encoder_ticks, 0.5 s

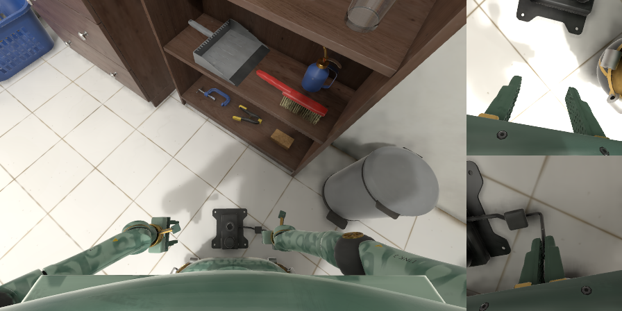R joints 40 7 -102 28 31 -20 -97, 273 -164 96, 1 7 -100, 1 -100 -7, 4. L joints 17 37 -53 81 37 -36 -40, 290 228 205, 6 -25 -97, -100 -2 -6, 59. Torso joints 20. Base. Head 0 69. Camera 296 0 1013, 36 0 -93, 0 -100 0
2502,2128,885,2368,2397,1824,939,4,2240,2474,1447,2973,2473,1633,1592,59,20,0,0,2048,2049,2830

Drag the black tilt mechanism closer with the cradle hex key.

2499,2102,893,2361,2389,1801,954,0,2240,2474,1447,2973,2473,1633,1592,59,20,0,0,2048,2049,2829
